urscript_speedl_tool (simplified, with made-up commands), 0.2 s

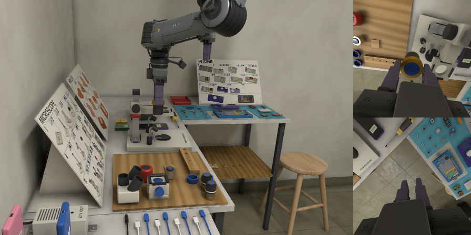R 153 179 1523, 0 100 0, 34 0 94, 17. L -55 298 1136, -1 100 0, -15 0 99, 47. Base. Camera 515, 2 31 95, 100 -5 0

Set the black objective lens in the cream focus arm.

right: speedl(in_tool([0.000, 0.000, 0.000, 0.00, 0.00, 0.00]), a=5)
right: rq_move(208)
left: speedl(in_tool([-0.069, 0.209, -0.022, 0.00, 0.01, 0.04]), a=5)
left: rq_move(155)
set_base([0.000, 0.000, 0.00])
